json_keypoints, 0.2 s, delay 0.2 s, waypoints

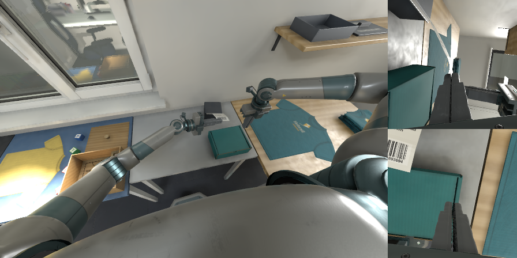R 459 -416 143, 2 0 -100, -5 -100 0, 4. L 527 -285 147, 5 -98 -18, 24 -17 96, 0. Base. Head -15 56. Camera 123 -21 747, 54 -14 -83, -26 -97 0
{"right": {"points": [456.3, -416.7, 262.9, 459.7, -404.7, 143.0, 458.5, -428.2, 142.9]}, "left": {"points": [520.3, -166.8, 169.4, 529.0, -286.3, 157.0, 524.2, -282.9, 137.8]}, "base": [0.0, 0.0, 0.000], "head": [-0.264, 0.978]}

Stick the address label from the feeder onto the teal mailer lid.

{"right": {"points": [455.6, -416.4, 262.5, 459.5, -402.6, 142.6, 458.3, -429.3, 142.4]}, "left": {"points": [417.2, -178.5, 167.3, 430.1, -297.7, 156.0, 425.1, -294.6, 136.4]}, "base": [0.3, -0.4, 0.000], "head": [-0.270, 0.972]}
